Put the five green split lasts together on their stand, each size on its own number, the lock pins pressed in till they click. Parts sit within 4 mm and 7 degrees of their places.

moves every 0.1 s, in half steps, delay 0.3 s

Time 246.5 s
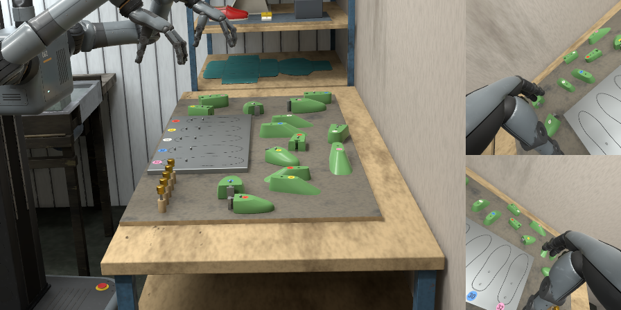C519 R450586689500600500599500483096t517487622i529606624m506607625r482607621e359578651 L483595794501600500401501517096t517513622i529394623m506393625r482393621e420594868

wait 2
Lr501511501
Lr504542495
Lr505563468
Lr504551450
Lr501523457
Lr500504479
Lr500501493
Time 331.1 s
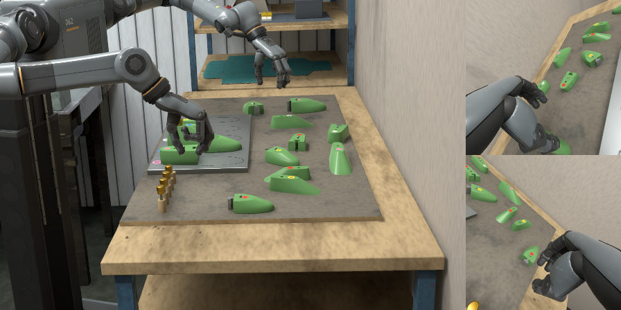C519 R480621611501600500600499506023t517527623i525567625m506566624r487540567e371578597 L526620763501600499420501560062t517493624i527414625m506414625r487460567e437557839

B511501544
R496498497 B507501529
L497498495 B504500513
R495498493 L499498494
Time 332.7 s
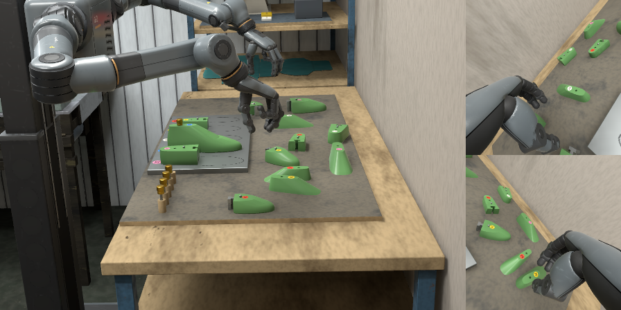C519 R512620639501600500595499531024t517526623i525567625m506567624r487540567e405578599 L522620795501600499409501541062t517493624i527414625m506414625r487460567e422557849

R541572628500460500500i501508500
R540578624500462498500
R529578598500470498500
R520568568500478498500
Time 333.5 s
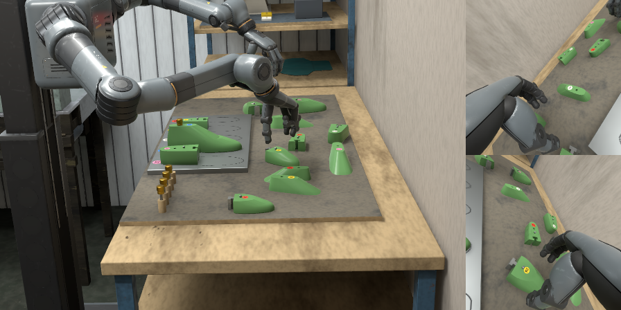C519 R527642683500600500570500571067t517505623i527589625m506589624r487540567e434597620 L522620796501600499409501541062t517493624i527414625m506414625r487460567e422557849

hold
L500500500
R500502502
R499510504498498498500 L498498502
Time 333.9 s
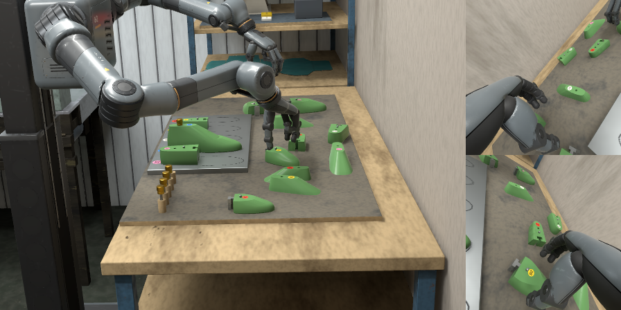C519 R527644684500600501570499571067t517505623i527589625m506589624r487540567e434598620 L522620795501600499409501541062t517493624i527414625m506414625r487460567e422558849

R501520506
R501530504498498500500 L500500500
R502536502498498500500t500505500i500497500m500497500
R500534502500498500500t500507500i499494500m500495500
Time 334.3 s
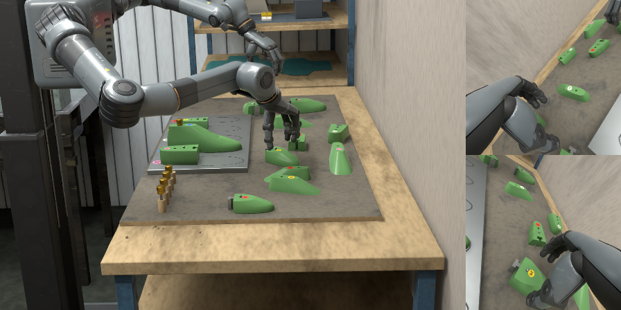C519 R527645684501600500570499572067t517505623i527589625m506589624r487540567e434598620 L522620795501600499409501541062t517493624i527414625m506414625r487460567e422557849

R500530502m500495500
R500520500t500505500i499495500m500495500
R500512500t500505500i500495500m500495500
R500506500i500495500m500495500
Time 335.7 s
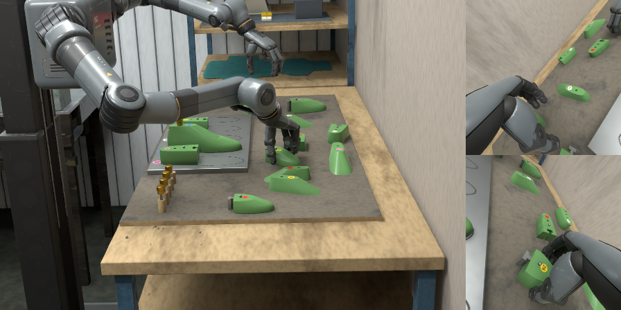C519 R527655685501600499568500573048t516514624i527581625m506578624r487540564e434602623 L522620795501600499409501541062t517493624i527414625m506414625r487460567e422558849

R497492504500498500500
R492482513500496500500m500491498r500501497
R481456533500492500500
R467434554500486500500
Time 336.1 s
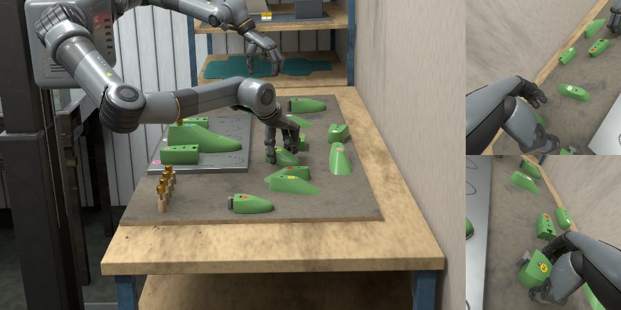C519 R527655685501600499568500573048t517514624i527580625m506577624r487540561e434602623 L522620795501600499409501541062t517493624i527414625m506414625r487460567e422558849

R454430578500478500500r500501499
R443440596500472500500
R437462608500470500500
R437482608500470500500
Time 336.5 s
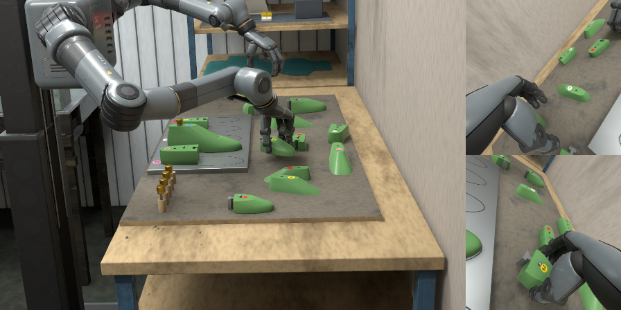C519 R523647691501600499564500577048t517514624i527580625m506577624r487541558e435600622 L522620795501600499409501541062t517493624i527414625m506414625r487460567e422558849

R435494609502470502500
R435498609502470502500
R435498609500470500500
R435498609500470500500
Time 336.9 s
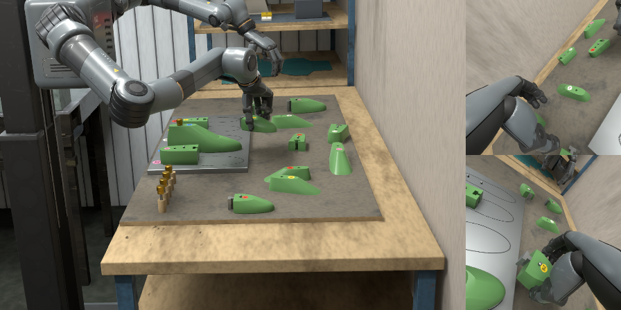C519 R509638716502600499543500590048t517514624i527580625m506577624r487542557e441601629 L522620795501600499409501541062t517493624i527414625m506414625r487460567e422558849

R437500606500470500500
R440502600502472500500
R451506583502476500500
R462512563502482500500
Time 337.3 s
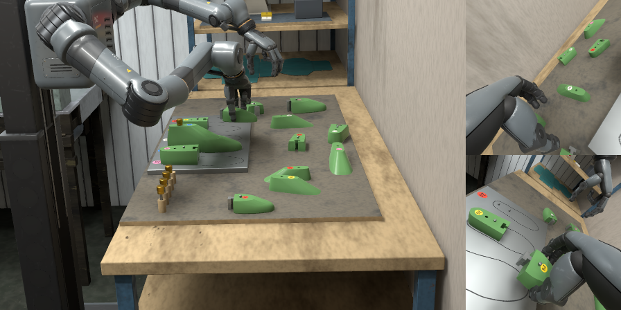C519 R497638737501600500525500597048t517514624i527580625m506577624r487542557e446603638 L522620795501600499409501541062t517493624i527414625m506414625r487460567e422558849

R476512535500490500500
R490510515500496500500
hold
L500500498
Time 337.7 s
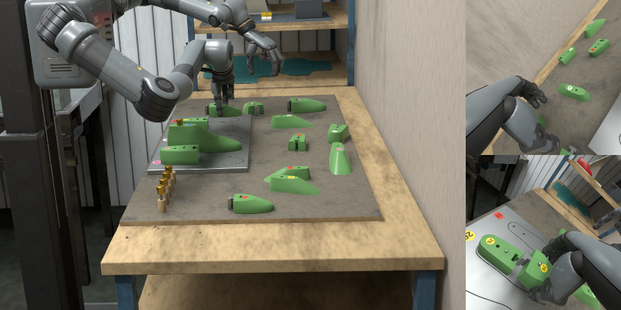C519 R486640755501600500507500600048t517514624i527580625m506577624r487542557e450604650 L522620796501600499409501541062t517493624i527414625m506414625r487460567e422558849

R500498500 L500500500
hold
R498500500
R500502500
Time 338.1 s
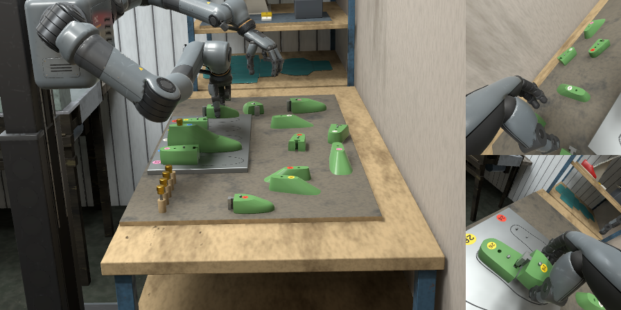C519 R485642757501600500505500600048t517514624i527580625m506577624r487542557e451605652 L522620795501600499409501541062t517493624i527414625m506414625r487460567e422558849

R500506500
R500508502500498498500
R500510502501498496500
R500508500
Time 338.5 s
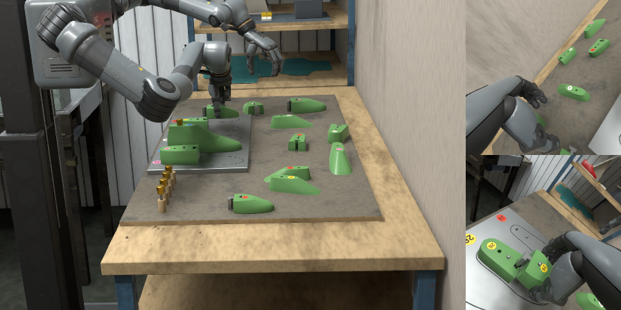C519 R485642758501600500505500600048t517514624i527580625m506577624r487542557e450605652 L522620795501600499409501541062t517493624i527414625m506414625r487460567e422558849

R500506498
R500504500
R500504502
hold
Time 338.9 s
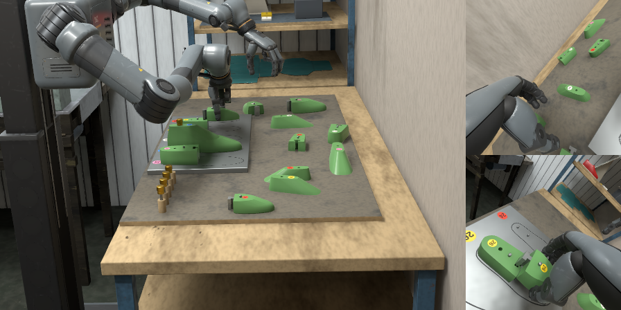C519 R485644758502600500505500600048t517514624i527580625m506577624r487542557e450605652 L522620795501600499409501541062t517493624i527414625m506414625r487460567e422558849

R498502500
R498504500
R500508500
R500516500
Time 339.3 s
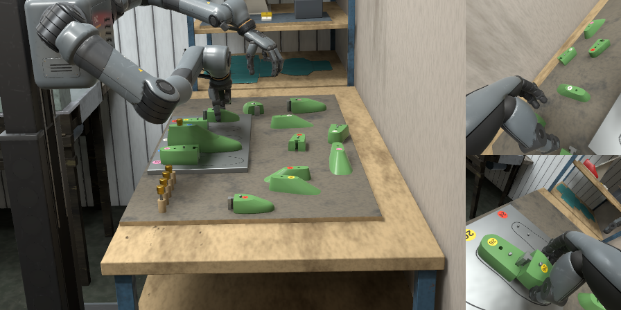C519 R485645758502600500505500600048t516514624i527580625m506577624r487542557e450606652 L522620795501600499409501541062t517493624i527414625m506414625r487460567e422558849

R500522500
R498524500
R498522500
R500516500
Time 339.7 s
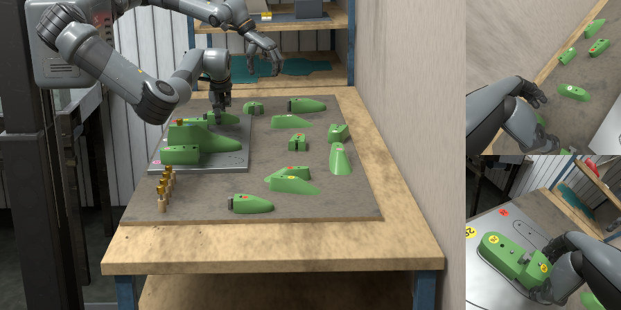C519 R485648758502600500505500600048t516514624i527580625m506577624r487542557e449607652 L522620795501600499409501541062t517493624i527414625m506414625r487460567e422558849

R500510500
hold
hold
Rt501510499i500495500m500496499 L502500500500504500500
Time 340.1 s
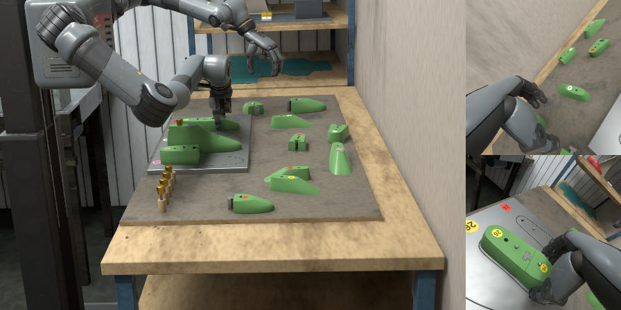C519 R485652758502600500505500600048t516514624i527580625m506577624r487542557e448608653 L522620795501600499409501541062t517493624i527414625m506414625r487460567e422558849

R500500500t501500500i500499500m500499500 L508500503502508498500t500503500i500497500m500498500
R500498500t500499500i500501500m500501500 L523498510507520497500t500508500i501491500m500492500
Rt500499500i500502500m500502500 L538500518511536496500t500509500i501491500m500492500
R500494500t500499500i500502500m500502500 L553506526514550490500t500506500
R500486498t500498500i500503500m500503500 L564516532514560486500
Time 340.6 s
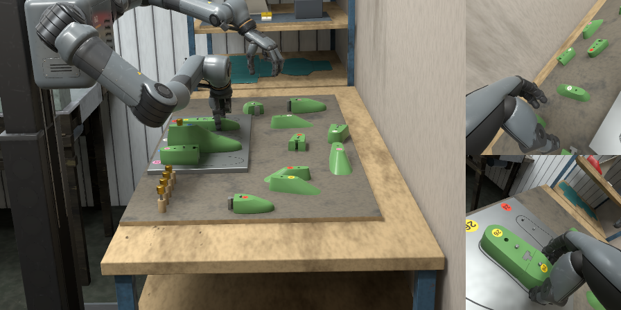C519 R485652758502600500505500600050t517512624i527581625m506578624r487542557e448608653 L524620796501600500411501545065t517494624i527413625m506412625r487460567e423559849

R502460490500502500500t500494500i500505500m500507500r500499503 L569532535515568484500
R505436479500506500500t500495500i500503500r500499505 L571550535513570482500
R511420453500514500500t500497500r500499505 L569564537511570479500
R517412428500522502500r500499506 L567570537509566479500
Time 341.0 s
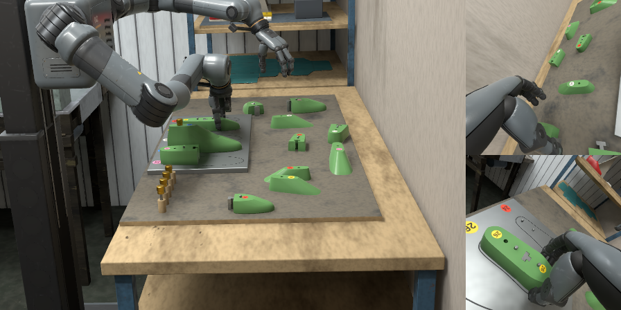C519 R485650758502600500505500600055t516511624i527584625m506581625r487542557e449607652 L536623802511599508435501576080t517502624i528405625m506405625r487460567e434568844

R523412402500528502500 L554564529507554481500
R526420387500532502500r500500503e475466413 L541554523504540484500
R525444378500534502500 L524536516504524490500
R525466378500536502500r500500501 L511518510503512494500
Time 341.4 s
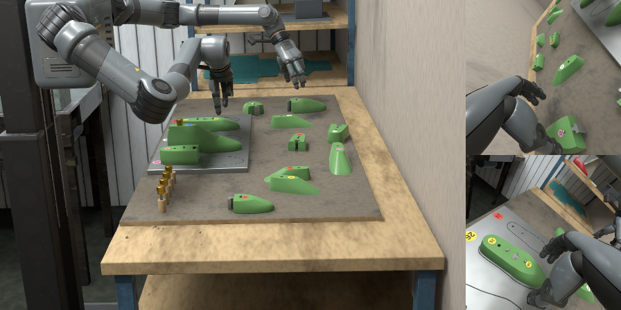C519 R487634749502600500515499599063t516507624i527586625m506586624r487540563e449603644 L550634809526596506474501596080t517502624i528405625m506405625r487460567e446578835

R525484378500536502500 L503506509
R527496379498536500500
R529502379498536500500
R529502377500536502500
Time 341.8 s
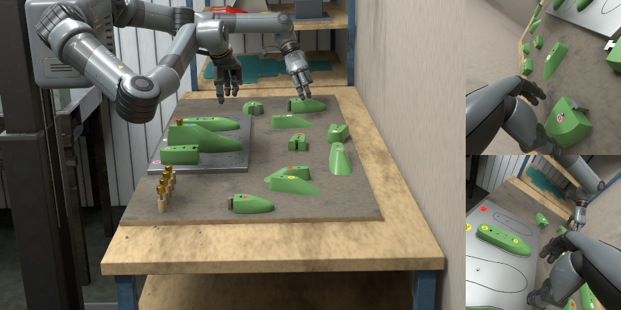C519 R493621720502600501542499591063t516506624i527586625m506586624r487540566e437597622 L556643811534594501495500600080t517502624i528405625m506405625r487460567e456582824

R527500379500534502500
R527500377500536500500
R527500381500536500500
R527502381498536502500
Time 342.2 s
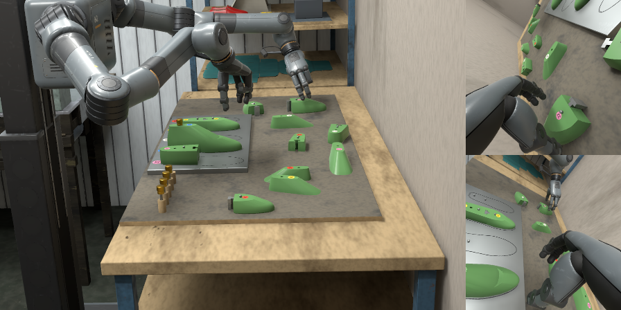C519 R499621694501600500564499577063t516506624i527586625m506586624r487540567e422592609 L556643812534594502495500600080t517502624i528405625m506405625r487460567e456582824

R527500379498534502500 L500500500
R527500381500534500500
R526500383500534500500
R525500391500532500500
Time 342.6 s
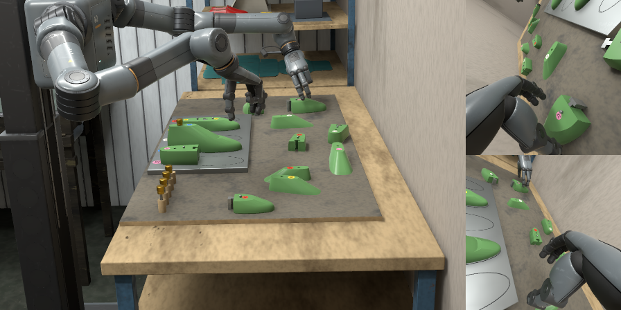C519 R504621668501600500582500557063t516506624i527586625m506586624r487540567e411586602 L556643812534594502495500600080t517502624i528405625m506405625r487460567e456582824

R520500410500526500500
R514500433498520500500
R508502461498512500500
R505500483498506500500
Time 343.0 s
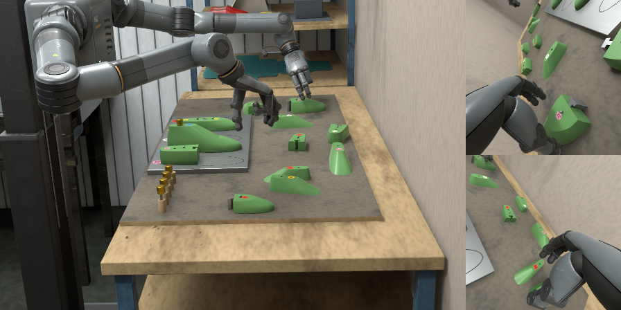C519 R510621644501600500593499536063t516506624i527586625m506586624r487540567e404582600 L556643812534594502495500600080t517502624i528405625m506405625r487460567e456582824

hold
hold
hold
L498510500
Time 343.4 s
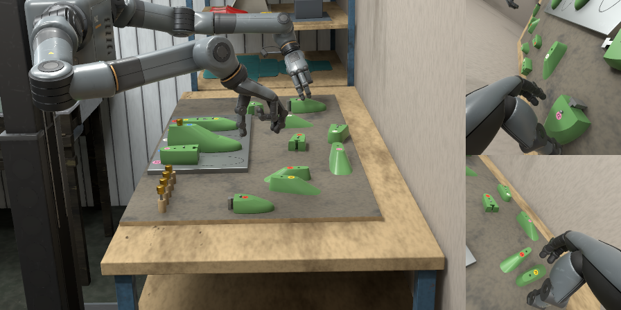C519 R511621636501600500596499529063t516506624i527586625m506586624r487540567e403582599 L556643812534594502495500600080t517502624i528405625m506405625r487460567e456582824

L498522502
L498532502500502500500
L500536502t500498500i500503500m500502500
L500534500t500496500i500505500m500504500
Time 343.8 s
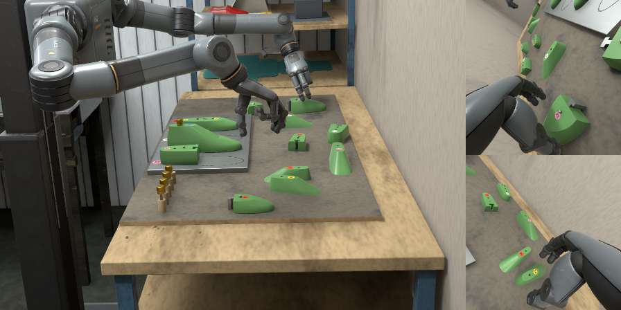C519 R511621636501600499596499529063t516506624i527586625m506586624r487540567e403582599 L556645812534594502495500600080t517502624i528405625m506405625r487460567e456583823

L500530500t500496500i500505500m500505500
L500520500t500496500i500505500m500505500
L500512500t500496500i500505500m500505500
L500506500t500496500i500505500m500505500
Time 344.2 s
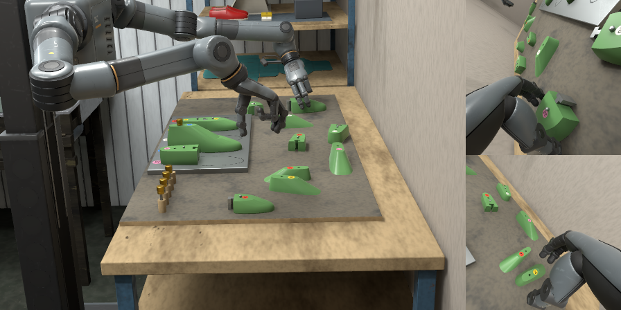C519 R511621636501600499596499529063t516506624i527586625m506586624r487540567e403582599 L556652812534594502496500600073t517498624i528409625m506409625r487460567e458585819

Lt500496500i500505500m500505500
Lt500501500i500499500m500505500
Li500499500m500505500
Lm500505500
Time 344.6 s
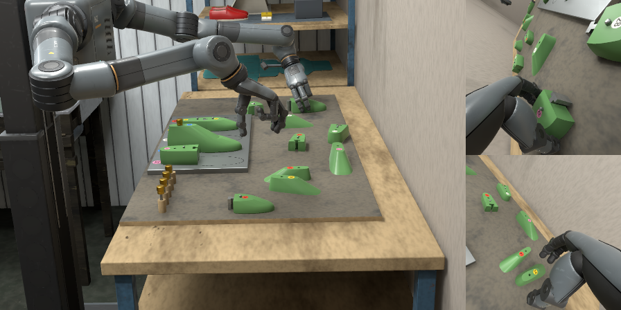C519 R511621636501600499596499529063t516506624i527586625m506586624r487540567e403582599 L556654812534594502496500600064t517495624i527414625m506415625r487460567e458586818

Lt500496500i500502500m500501499
Lt501488500i500506500m500504499r500500498
Lt501480499i499509500m500507498r500500497
Lt501480499i499509500m500509498
Lt501480499i499511500m500510498r500500497
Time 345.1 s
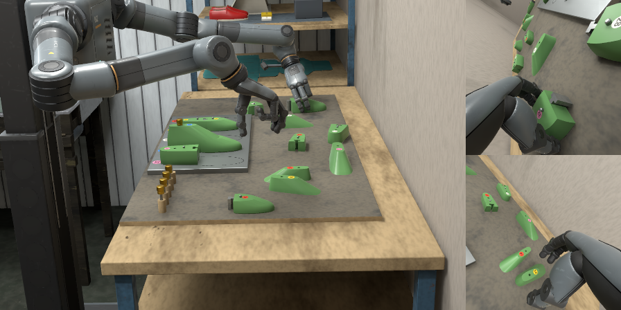C519 R511621636501600499596499529063t516506624i527586625m506586624r487540567e403582599 L556654812534594502496500600063t517496624i527414625m506418625r487460567e458586818

Lm500511498r500500497
Lr500500497
Lm500510498r500500497
L502500498
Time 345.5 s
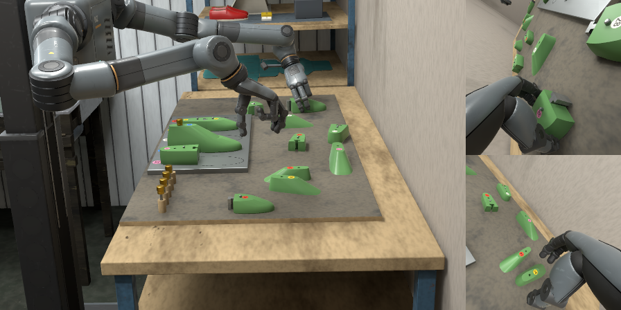C519 R511621637501600499596499529063t516506624i527586625m506586624r487540567e403582599 L556654812534594502496500600060t516494624i527415625m506419624r487460563e458586818

Lr500499497
R500500498
R498500498 L500500498
Lr500499499
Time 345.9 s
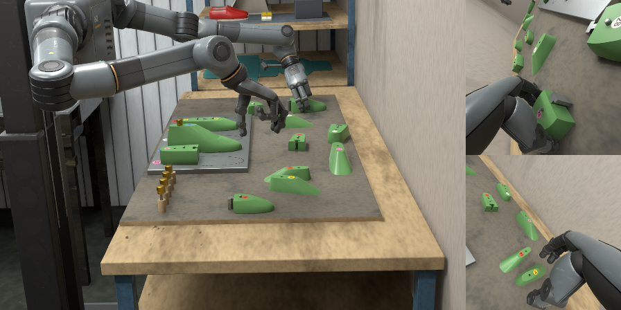C519 R511621637501600499596499529063t516506624i527586625m506586624r487540567e403582599 L556654812534594502496500600060t516494624i527416625m506419624r487459559e459586818

L498496498
L495490493
R500500500 L487470480
L474442458e451486565
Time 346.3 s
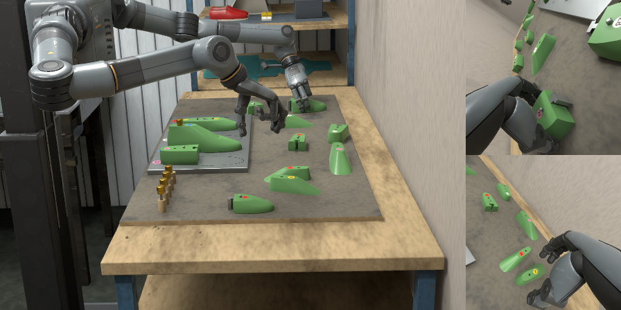C519 R511621636501600499596499529063t516506624i527586625m506586624r487540567e403582599 L556654811534594502496500600060t516494624i527416625m506419624r487458557e458586818

L460420431500502498500e444472572
R498498500 L447414409
L440426394500504500500
L438450389
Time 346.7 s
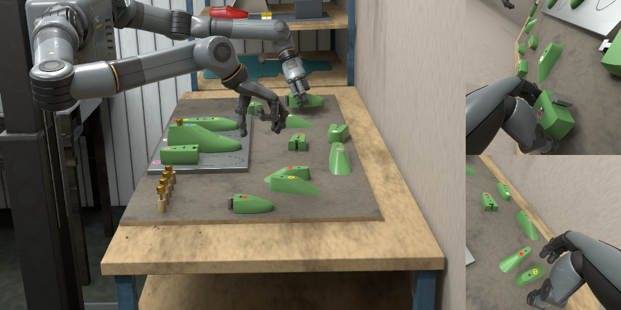C519 R511621636501600499596500529063t516506624i527586625m506586624r487540567e403582599 L552646805534594502495500600060t516494624i527416625m506419624r487458557e452585826

L439472387500504502500
L440488390e491492509
L440496390498504500500e497496504
L438498389
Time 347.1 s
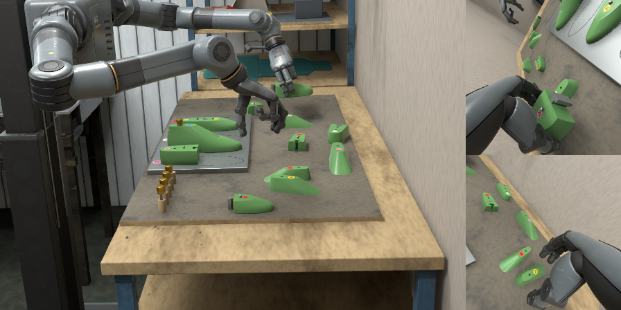C519 R511621636501600499596499529063t516506624i527586625m506586624r487540567e403582599 L538633780534594502498499600060t516494624i527416625m506419624r487458557e442579838

L438498391
L438498389500502500500
L438498389500504502500
L440498392498504500500
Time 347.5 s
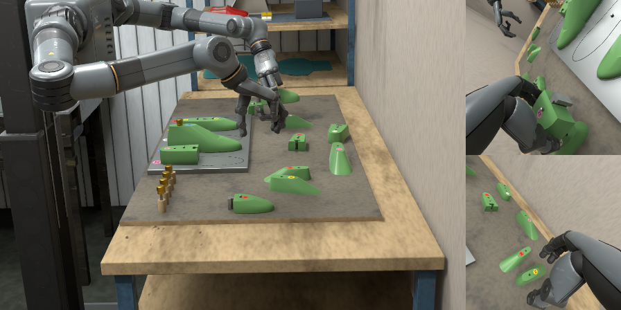C519 R511621636501600499596499529063t516506624i527586625m506586624r487540567e403582599 L526632760535594501499499600060t516494624i527416625m506419624r487458557e442579838

L438498391498504500500
L438498391
L438498389498502500500
L440500392
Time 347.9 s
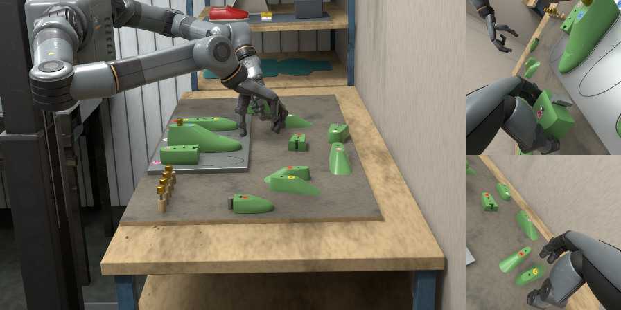C519 R511621636501600499596499529063t516506624i527586625m506586624r487540567e403582599 L513632736534594500502500600060t516494624i527416625m506419624r487458557e446584833

L440498392500504500500
L440496392
L438500391
L441504396498502500500
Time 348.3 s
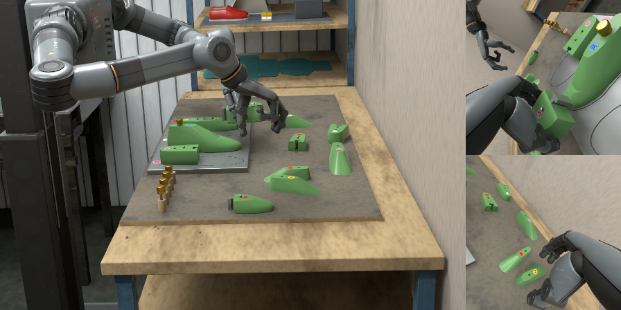C519 R511621636501600499596499529063t516506624i527586625m506586624r487540567e403582599 L498632710534594499504500600060t516494624i527416625m506419624r487458557e454594818

L447512409
L458524429498502500500
L473528455
L485522477
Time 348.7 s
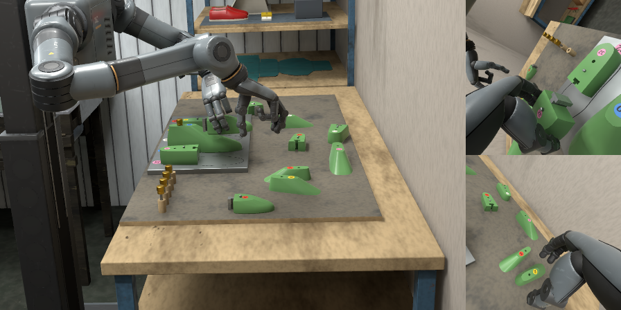C519 R511621636501600499596499529063t516506624i527586625m506586624r487540567e403582599 L487633690534594498505500600060t516494624i527416625m506419624r487458557e459600804

L493510493
Lt503479499m500509499r500499499
L498498500500502500500
hold
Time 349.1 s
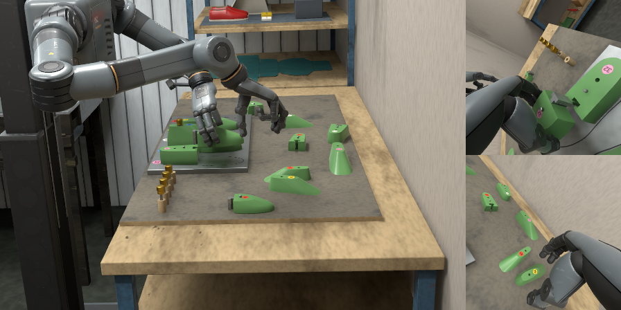C519 R511621636501600499596499529063t516506624i527586625m506586624r487540567e403582599 L482638681534594498505500600060t516494624i527416625m506419624r487458557e459604795

hold
L500502502
L500506502t500480498i499510499
L499508504
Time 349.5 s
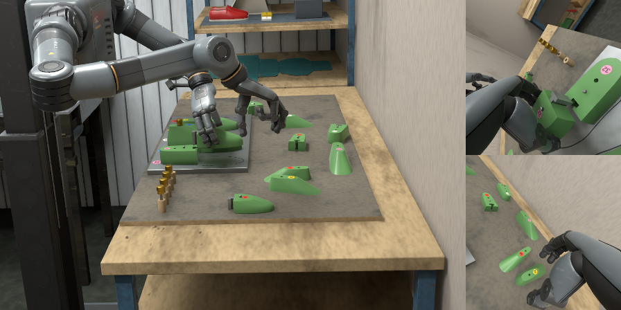C519 R511621636501600499596499529063t516506624i527586625m506586624r487540567e403582599 L481638681534594498506500600060t518494624i527415625m506419625r486457556e459605794

L500508502500502500500
L500508502
L500506500
L500504502
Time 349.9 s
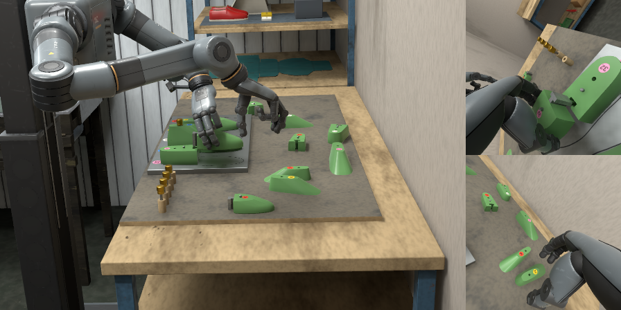C519 R511621636501600499596499529063t516506624i527586625m506586624r487540567e403582599 L481640681534594498506500600060t517494624i527415625m506419625r486457556e458605795

hold
L498502502
L498502500
L498506500
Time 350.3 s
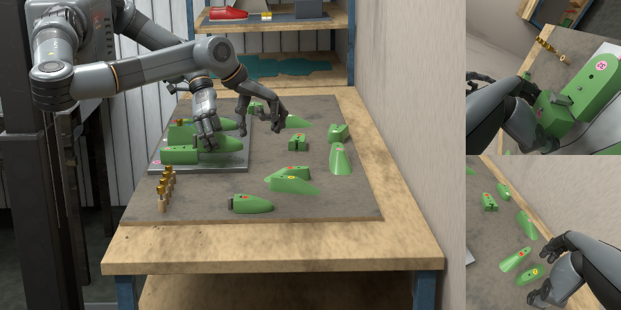C519 R511621636501600499596499529063t516506624i527586625m506586624r487540567e403582599 L481642681534594497507500600060t516494624i527415625m506419625r486457556e458605795

L500508500
L500518500
L500526500
L500530500
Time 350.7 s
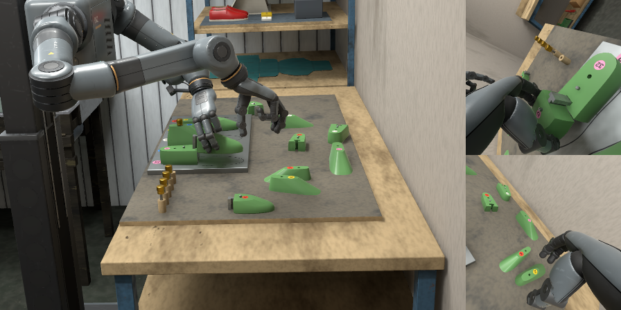C519 R511621636501600499596499529063t516506624i527586625m506586624r487540567e403582599 L481643681534594498507500600060t517493624i527415625m506419625r486457556e458606795

L500528500
L500520500
L500514502
L500506500
